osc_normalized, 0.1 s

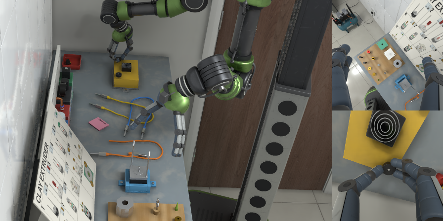R 566 -226 64, 4 3 -100, 69 72 5, 13, tips 0 -15 144, 12 14 145, -12 15 145. L 249 583 364, 23 51 -83, 91 -42 0, 126, tips 0 75 145, 12 -74 147, -12 -74 147. Base. Camera 91 1661 1281, 10 -79 -60, -97 -21 12

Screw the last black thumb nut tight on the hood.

[-0.002, 0.003, 0.000, -0.004, 0.001, -0.328, 1.00, 0.000, 0.000, 0.000, 0.000, 0.000, 0.000, 0.000, -0.006, -0.007, 0.000, 0.000, 0.000, 0.000, 0.000, 0.000, -1.00, 0.000, 0.000, 0.000, 0.000, 0.000, 0.000, 0.000, 0.000, 0.000, 0.000, 0.000, 0.000]
